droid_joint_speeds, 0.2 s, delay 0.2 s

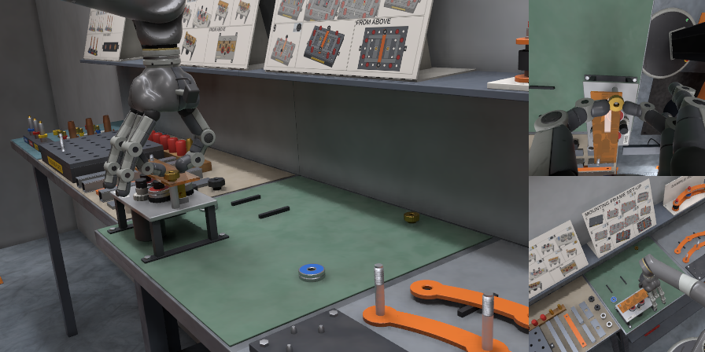R joints -26 8 -35 100 -22 91 163, 516 -38 142, -6 2 -100, -94 34 6, 19, tips 0 -23 158, 30 95 176, 0 19 161, -30 95 176. Torso joints 593. Base. Camera -132 -749 388, 76 60 -27, 60 -80 -9

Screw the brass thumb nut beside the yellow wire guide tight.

[0.11, -0.03, 0.20, 0.02, -0.14, -0.04, -1.78, 0.83, 0.000, 0.007, 0.000, 0.000, 0.054, -0.027, 0.000, 0.000, 0.000, 0.000, 0.051, -0.025, 0.000, 0.000, 0.000, 0.00]
